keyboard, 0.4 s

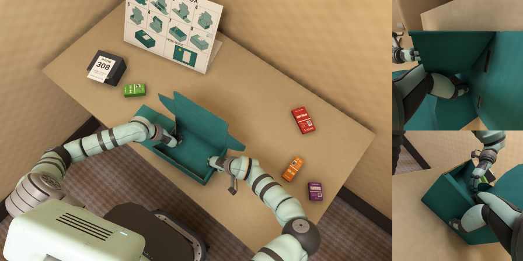R 61 1115 285, -4 100 2, -83 -4 55, 4, tips 13 32 103, 15 48 104, 3 49 104. L -85 1123 420, 35 74 57, -73 -16 66, 0, tips 22 -33 104, 16 -43 104, 4 -36 102. Base. Camera 1144, -1 93 37, 100 1 0

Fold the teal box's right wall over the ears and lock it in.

R> d4 f7 s3 i1 x4 thumb -2 -10 6 index 1 8 4 middle -1 3 1
